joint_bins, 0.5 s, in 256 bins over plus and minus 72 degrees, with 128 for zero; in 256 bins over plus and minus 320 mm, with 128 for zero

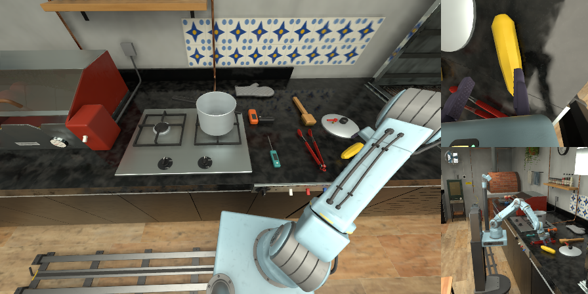R joints 33 45 -19 87 32 38 147, 542 -439 1008, 37 -16 -91, -76 -61 -20, 65. Torso joints 587. Base. Head 8 52. Camera 14 195 1567, 61 9 -79, 14 -99 0

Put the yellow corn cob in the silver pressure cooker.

133 135 137 129 135 116 127 198 128 128 128 128 128 128
